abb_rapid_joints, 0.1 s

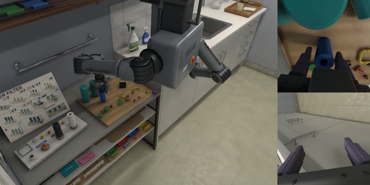R joints -56 -3 29 119 34 -48 -47, 18 -593 66, -4 -71 -70, -2 70 -71, 94. L joints 81 12 -113 77 -64 -4 129, 493 67 87, 0 0 -100, -44 -90 0, 56. Torso joints 504. Base. Camera -387 925 1118, 41 -64 -65, -84 -54 0
T_ROB_R: MoveAbsJ [-55.5,-3.3,29.3,118.8,34.0,-48.2,-46.8], vmax, fine, tool0;
T_ROB_R: g_MoveTo 94.0;
T_ROB_L: MoveAbsJ [80.6,12.4,-112.6,76.9,-64.2,-3.6,129.3], vmax, fine, tool0;
T_ROB_L: g_MoveTo 56.5;
Set_torso [503.5];
Set_base [0.0,0.0,0.0];

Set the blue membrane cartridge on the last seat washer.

T_ROB_L: MoveAbsJ [80.6,12.4,-112.5,76.9,-64.2,-3.6,129.4], vmax, fine, tool0;
T_ROB_L: g_MoveTo 52.8;
Set_base [0.1,0.0,0.0];
